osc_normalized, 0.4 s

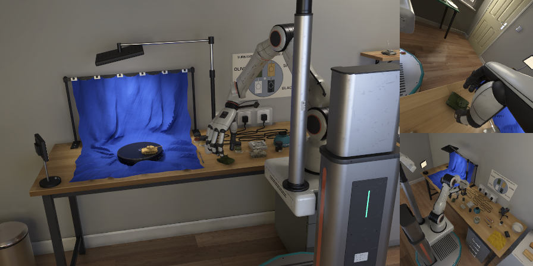R 460 274 64, -2 0 -100, -64 77 1, 67, tips 21 23 177, 30 111 178, 6 111 178, -18 111 172, -39 114 155. Base. Camera -1137 649 757, 93 -15 -35, -17 -98 -4

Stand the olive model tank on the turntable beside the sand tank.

[-0.003, 0.005, -0.215, 0.001, -0.010, 0.000, 0.02, 0.000, 0.000, 0.000, 0.000, 0.000, 0.000, 0.000, 0.000, 0.000, 0.000, 0.000, 0.000, 0.000, 0.000, 0.000, 0.000, 0.000, 0.000]
